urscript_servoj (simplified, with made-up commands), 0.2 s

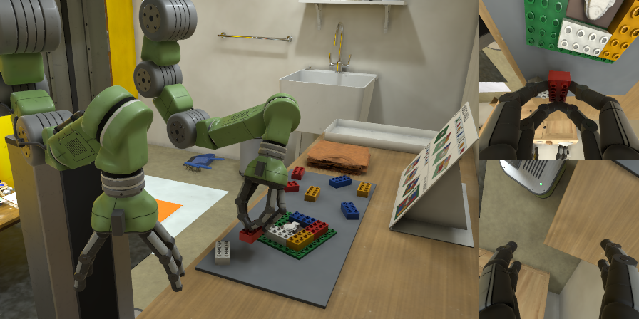R joints 14 -33 88 60 115 154 67, 431 -283 927, 0 0 -100, 82 57 0, 126, tips 18 -74 147, 18 74 147, -18 74 147, -18 -74 147. L joints -5 -18 51 81 156 137 -33, 452 49 878, 3 -45 -89, 100 6 0, 25, tips 19 19 146, 18 -22 146, -18 -6 146, -18 4 146. Torso joints 705. Base. Camera 880 -659 1333, -52 78 -35, 83 56 2
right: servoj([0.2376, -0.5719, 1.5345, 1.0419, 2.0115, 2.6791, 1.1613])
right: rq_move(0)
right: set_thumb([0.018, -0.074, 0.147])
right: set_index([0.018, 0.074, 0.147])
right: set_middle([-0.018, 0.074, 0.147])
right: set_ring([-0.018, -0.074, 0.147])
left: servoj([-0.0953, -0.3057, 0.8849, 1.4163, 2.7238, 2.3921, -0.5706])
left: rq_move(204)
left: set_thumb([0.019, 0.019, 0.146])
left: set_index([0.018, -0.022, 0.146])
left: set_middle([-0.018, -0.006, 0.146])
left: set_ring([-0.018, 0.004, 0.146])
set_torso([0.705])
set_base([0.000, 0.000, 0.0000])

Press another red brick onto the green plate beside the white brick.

left: servoj([0.0417, -0.3701, 1.0027, 1.3375, 2.6149, 2.5643, -0.9221])
left: rq_move(235)
left: set_thumb([0.019, -0.006, 0.133])
left: set_index([0.018, 0.015, 0.126])
left: set_middle([-0.018, 0.028, 0.122])
left: set_ring([-0.018, -0.032, 0.119])
set_base([0.000, 0.000, -0.0001])
